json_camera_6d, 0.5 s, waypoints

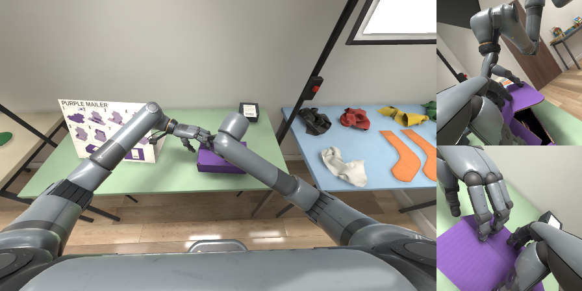R 30 20 631, 4 74 67, -8 -67 74, 80, tips 17 -1 124, 28 95 125, 6 96 124, -17 97 121. L -76 11 639, 48 65 60, -86 22 45, 71, tips 17 -3 124, 27 -90 125, 6 -91 125, -17 -91 121. Base. Head -1 52. Camera 661, 0 -62 -79
{"right": {"position": [0.030, 0.020, 0.631], "rotation": [-0.996, 0.080, -0.031, -0.077, -0.666, 0.742], "gripper": 0.080, "thumb": [0.017, -0.001, 0.124], "index": [0.028, 0.095, 0.125], "middle": [0.006, 0.096, 0.124], "ring": [-0.017, 0.097, 0.121]}, "left": {"position": [-0.076, 0.011, 0.639], "rotation": [-0.165, 0.730, -0.663, -0.864, 0.217, 0.454], "gripper": 0.071, "thumb": [0.017, -0.003, 0.124], "index": [0.027, -0.090, 0.125], "middle": [0.006, -0.091, 0.125], "ring": [-0.017, -0.091, 0.121]}, "base": [0.000, 0.000, 0.000], "head": [-0.024, 0.908]}

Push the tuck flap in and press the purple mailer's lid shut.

{"right": {"position": [0.030, 0.020, 0.631], "rotation": [-0.996, 0.081, -0.031, -0.077, -0.665, 0.742], "gripper": 0.083, "thumb": [0.017, -0.004, 0.124], "index": [0.028, 0.096, 0.125], "middle": [0.006, 0.097, 0.125], "ring": [-0.018, 0.097, 0.121]}, "left": {"position": [-0.091, -0.048, 0.671], "rotation": [0.146, 0.751, -0.643, -0.976, 0.216, 0.030], "gripper": 0.080, "thumb": [0.017, 0.001, 0.124], "index": [0.028, -0.094, 0.125], "middle": [0.006, -0.094, 0.125], "ring": [-0.017, -0.095, 0.121]}, "base": [0.000, 0.000, 0.001], "head": [-0.027, 0.908]}
